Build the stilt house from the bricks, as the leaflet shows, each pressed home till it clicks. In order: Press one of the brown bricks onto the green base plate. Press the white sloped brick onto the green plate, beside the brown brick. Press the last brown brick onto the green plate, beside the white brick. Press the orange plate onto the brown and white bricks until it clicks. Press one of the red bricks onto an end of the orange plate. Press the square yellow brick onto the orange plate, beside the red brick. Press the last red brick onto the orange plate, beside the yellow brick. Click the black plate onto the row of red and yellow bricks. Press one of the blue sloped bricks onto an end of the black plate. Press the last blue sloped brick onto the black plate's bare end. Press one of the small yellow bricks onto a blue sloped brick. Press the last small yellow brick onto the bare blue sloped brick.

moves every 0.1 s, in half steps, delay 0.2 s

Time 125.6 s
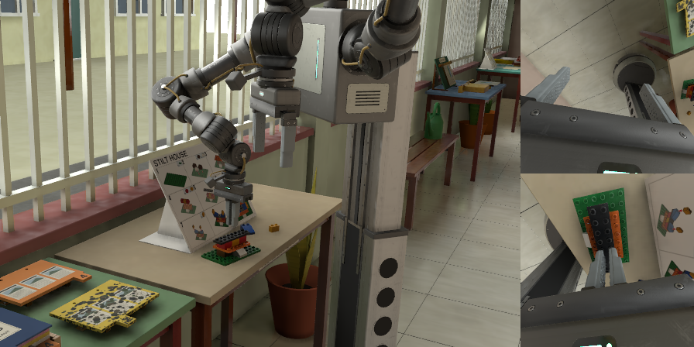C515 R488658692500600500418500557015e438571724 L509568527500600500461500592110e566473529

R515508565500462500500
R515514565502460499500
R515516563502462499500
R516514561500462500500
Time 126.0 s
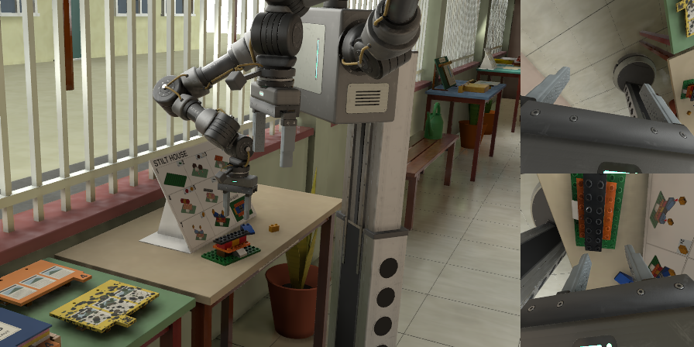C515 R491658706500600500404500529054e439572737 L509567527500600500461500592110e566473529

R516516562500462500500
R516516562500462500500
R515518563500462500500e538494610
R516518561500460500500e543486617
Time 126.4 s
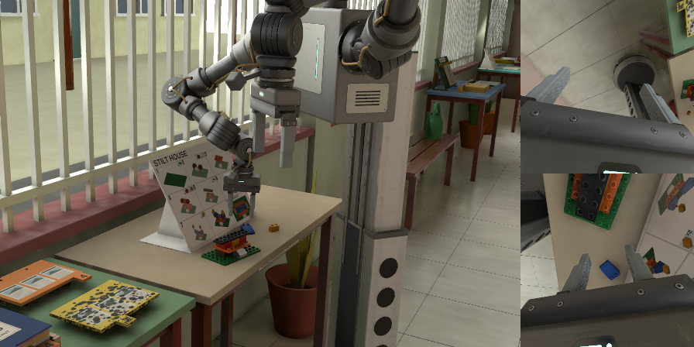C515 R494661719500600500400500502054e444574756 L509568527500600500461500592110e566473529

R516520561498460501500e553482615
R514524557497462499500e555480605
R511526549499466498500e548486582
R508526536500470500500e537492554
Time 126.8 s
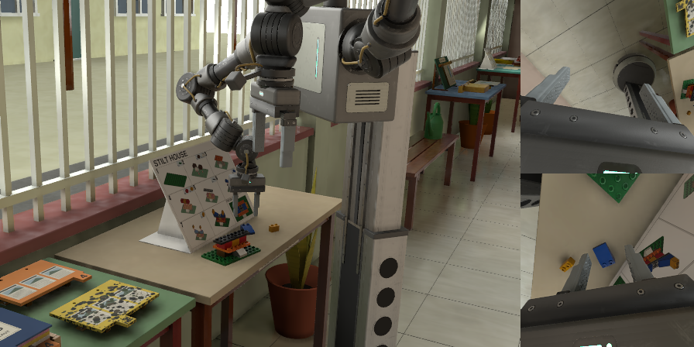C515 R497665730500600500403500478054e451572773 L509568527500600500461500592110e566473529

R504524522498476501500
R502520510498484501500
hold
hold
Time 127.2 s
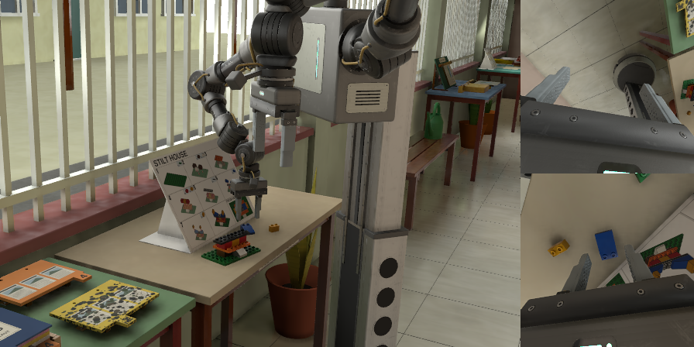C515 R498670737500600500409500459054e459570785 L509567527500600500461500592110e566473529

R500500500
hold
hold
R502518499
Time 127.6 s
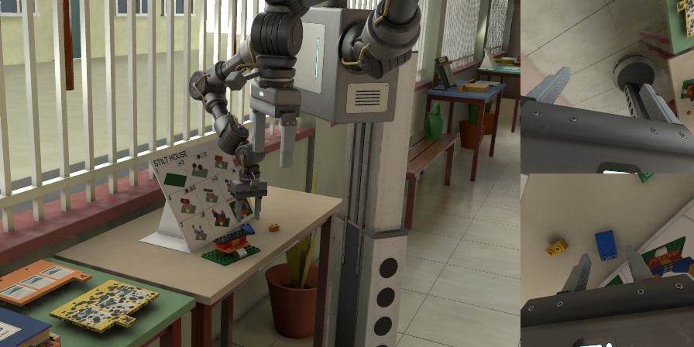C515 R498671737500600500409500458054e460570786 L509568527500600500461500592110e566473529

R502534499
R502540499
R500536500
R500528500
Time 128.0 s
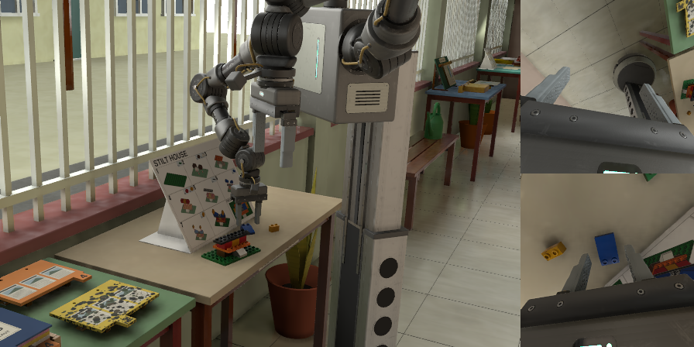C515 R498675737500600500409500458054e461572785 L509568527500600500461500592110e566473529

R500516500
hold
R500502500
hold
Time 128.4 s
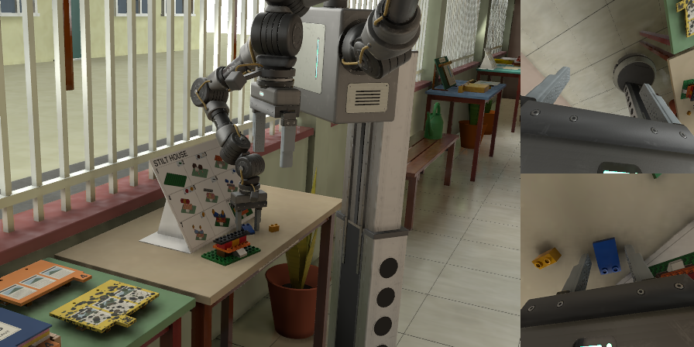C515 R498680737500600500409500458054e462575783 L509568527500600500461500592110e566473529

R500500500502500499460
R500500500502500499460
R499500498500500500460
R500500500500500500460
